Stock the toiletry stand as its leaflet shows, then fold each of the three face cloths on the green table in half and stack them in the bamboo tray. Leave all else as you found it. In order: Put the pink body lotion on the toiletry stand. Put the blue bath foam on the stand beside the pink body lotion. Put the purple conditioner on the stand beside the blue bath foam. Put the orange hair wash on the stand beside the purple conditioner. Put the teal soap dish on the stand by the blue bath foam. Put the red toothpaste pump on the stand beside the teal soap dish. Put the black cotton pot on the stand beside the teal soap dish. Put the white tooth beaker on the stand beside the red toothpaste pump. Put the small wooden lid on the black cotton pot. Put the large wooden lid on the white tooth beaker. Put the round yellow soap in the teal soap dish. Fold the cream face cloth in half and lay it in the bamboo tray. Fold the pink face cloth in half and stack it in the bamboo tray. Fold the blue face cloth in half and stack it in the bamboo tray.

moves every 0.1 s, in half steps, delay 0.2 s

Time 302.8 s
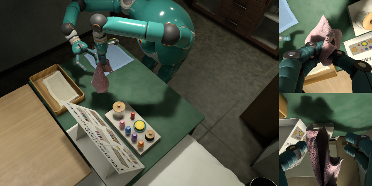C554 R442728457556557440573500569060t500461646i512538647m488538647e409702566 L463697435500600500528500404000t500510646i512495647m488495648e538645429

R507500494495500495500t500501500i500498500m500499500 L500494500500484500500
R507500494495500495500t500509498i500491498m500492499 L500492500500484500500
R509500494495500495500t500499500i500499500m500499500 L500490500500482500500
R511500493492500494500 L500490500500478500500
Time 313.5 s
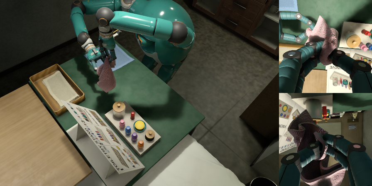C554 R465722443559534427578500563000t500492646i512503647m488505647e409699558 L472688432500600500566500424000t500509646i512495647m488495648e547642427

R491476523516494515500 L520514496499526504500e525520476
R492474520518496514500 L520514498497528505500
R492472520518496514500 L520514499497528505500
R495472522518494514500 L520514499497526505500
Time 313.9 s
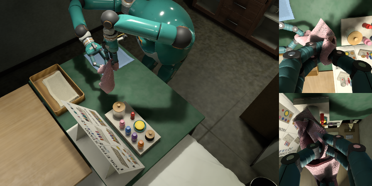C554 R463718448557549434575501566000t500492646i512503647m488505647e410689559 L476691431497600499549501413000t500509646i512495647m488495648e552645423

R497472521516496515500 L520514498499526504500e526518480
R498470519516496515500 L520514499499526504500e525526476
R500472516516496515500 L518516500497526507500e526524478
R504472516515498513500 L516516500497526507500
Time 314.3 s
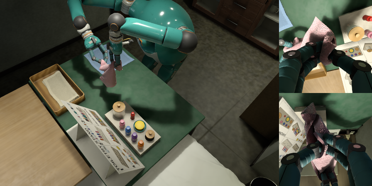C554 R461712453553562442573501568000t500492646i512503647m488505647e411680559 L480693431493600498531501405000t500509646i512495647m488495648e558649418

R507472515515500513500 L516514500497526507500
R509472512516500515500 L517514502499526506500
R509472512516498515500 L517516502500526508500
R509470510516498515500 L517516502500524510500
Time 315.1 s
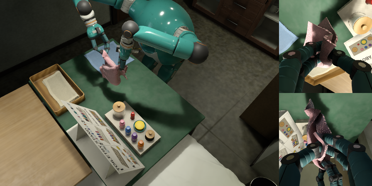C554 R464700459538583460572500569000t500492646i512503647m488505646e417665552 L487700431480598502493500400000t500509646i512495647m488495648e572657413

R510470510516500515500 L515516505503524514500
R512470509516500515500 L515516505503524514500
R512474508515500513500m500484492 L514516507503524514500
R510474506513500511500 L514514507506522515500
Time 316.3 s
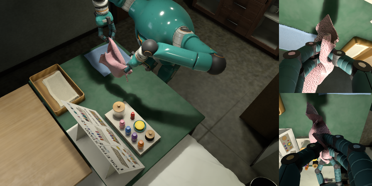C554 R470684464511599487572500569000t500492646i512503647m488505646e434646537 L494709437456585529446501416000t500509646i512495647m488495648e594669411

R516482500510500510500 L501510514514520517500
R516484500508500508500 L501510514512520518500
R514486499508500506500 L501510512512518516500
R510488500508500506500 L500508510511514512500
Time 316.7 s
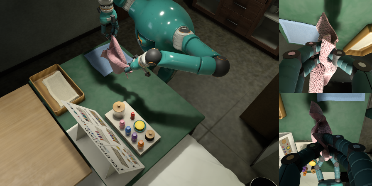C554 R473680464504600496572500569000t500492646i512503647m488505646e440643532 L494711441451575545433501426000t500509646i512495647m488495648e598673411

R508492500505500505500 L500504508508510508500
R506496501 L501502506503508505500
R502498500500500502500
R500498500
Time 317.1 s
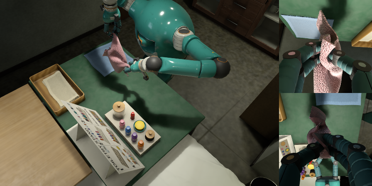C554 R475678464500600500572500569000t500492646i512503647m488505646e443641529 L495712443450567554426500432000t500509646i512495647m488495648e599674411

hold
L500502500
hold
hold
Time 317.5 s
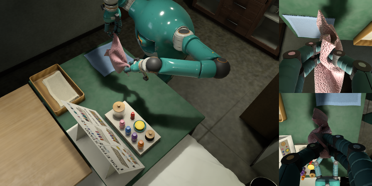C554 R475678464500600500572500569000t500492646i512503647m488505646e444641529 L495712444450567555426500433000t500509646i512494647m488495648e599674411

hold
hold
hold
hold
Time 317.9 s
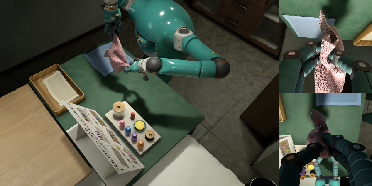C554 R475678464500600500572500569000t500492646i512503647m488505646e444641529 L495712444450567555426500433000t500509646i512494647m488495648e599674411

hold
hold
hold
hold
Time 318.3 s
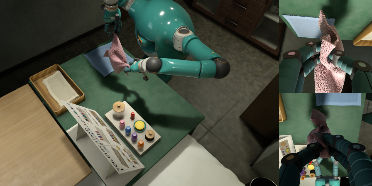C554 R475678464500600500572500569000t500492646i512503647m488505646e444641529 L495712444450567555426500433000t500509646i512494647m488495648e599674411

hold
hold
hold
hold
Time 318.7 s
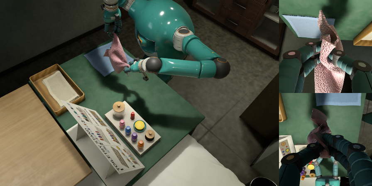C554 R475678464500600500572500569000t500492646i512503647m488505646e444641529 L495712444450567555426500433000t500509646i512494647m488495648e599674411

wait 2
Lt500481490i500513493m500516491
Lt500497497i500498498m500499497
Lt500516500i500481500m500481499
Lt500523500i500476500m500478499
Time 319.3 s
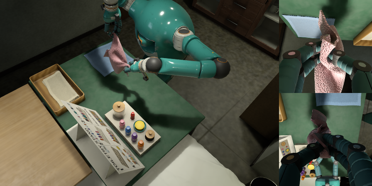C554 R475678464500600500572500569000t500492646i512503647m488505646e444641529 L495712444450567555426500433000t500509646i512494647m488495648e599674411

Lt500525500i500476500m500475499
Lt500512500i500487500m500486500
Li500496500
Lt500499500m500499500
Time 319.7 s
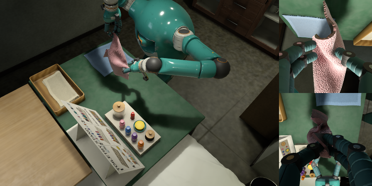C554 R475678464500600500572500569000t500492646i512503647m488505646e444641529 L495712444450567555426500433043t500532645i512470647m488472646e599674411

hold
Lt500499500
hold
hold
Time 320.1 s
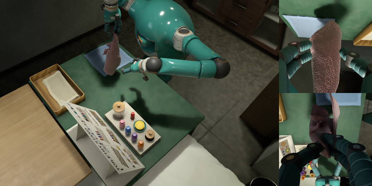C554 R475678464500600500572500569000t500492646i512503647m488505646e444641529 L495712444450567555426500433046t500532645i512469647m488469646e599674411

hold
hold
L502500498502500502500
L505500495503500503500
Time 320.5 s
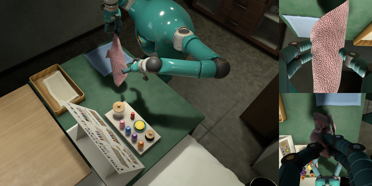C554 R475678464500600500572500569000t500492646i512503647m488505646e444641529 L495712444450567555426500433046t500532645i512469647m488469646e599674411

L508502492505500505500
L510504490506500507500
L513504487508500506500
L515504484510500508500
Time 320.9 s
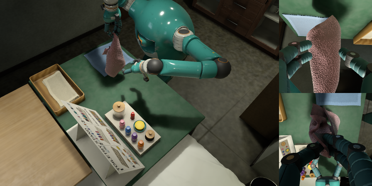C554 R475678464500600500572500569000t500492646i512503647m488505646e444641529 L496713443449564557426500433046t500532645i512469647m488469646e601675412

L516508482512500509500
L516512482513500511500
L517514484513500513500
L515518484514500515500
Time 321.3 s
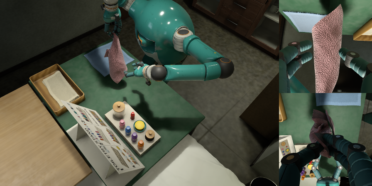C554 R475678464500600500572500569000t500492646i512503647m488505646e444641529 L499714439445556562426500433046t500532645i512469647m488469646e606676413

L511524487516500515500
L510526490516500515500
L509526494515500513500
L509524494515500513500
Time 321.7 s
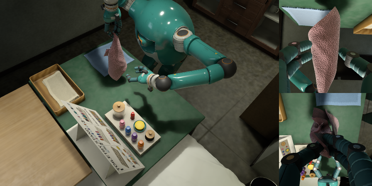C554 R475678464500600500572500569000t500492646i512503647m488505646e444641529 L501718436439542567426500433046t500532645i512469647m488469646e609678414

L507522494513500511500
L507520494510500510500
L505518497510500508500
L503514497508500508500
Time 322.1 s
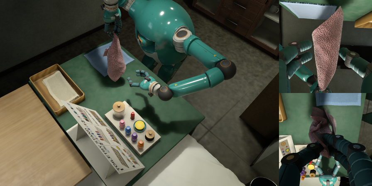C554 R475678464500600500572500569000t500492646i512503647m488505646e444641529 L503722435436530571426500433046t500532645i512469647m488469646e608680413

L503510497506500507500
L503508497505500505500
L502506498
hold
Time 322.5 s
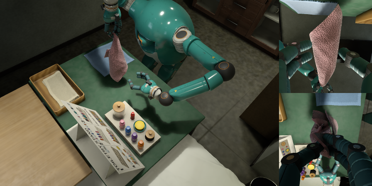C554 R475678464500600500572500569000t500492646i512503647m488505646e444641529 L504725434434522572426500433046t500532645i512469647m488469646e608682413

hold
hold
hold
hold
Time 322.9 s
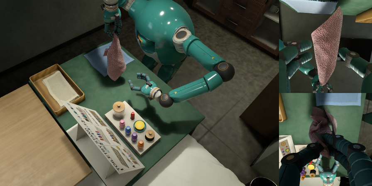C554 R475678464500600500572500569000t500492646i512503647m488505646e444641529 L504725434434521572426500433046t500532645i512469647m488469646e607682412

hold
hold
hold
hold
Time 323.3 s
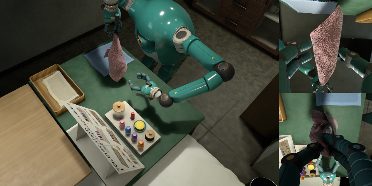C554 R475678464500600500572500569000t500492646i512503647m488505646e444641529 L504725434434521572426500433046t500532645i512469647m488469646e607682413

hold
hold
hold
hold
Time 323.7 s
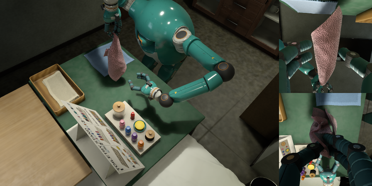C554 R475678464500600500572500569000t500492646i512503647m488505646e444641529 L504725434434521572426500433046t500532645i512469647m488469646e607682413

hold
hold
hold
hold
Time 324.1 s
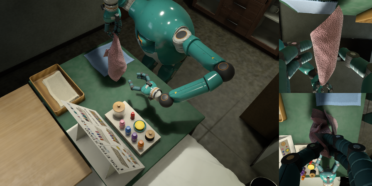C554 R475678464500600500572500569000t500492646i512503647m488505646e444641529 L504725434434521572426500433046t500532645i512469647m488469646e607682413

hold
hold
hold
hold
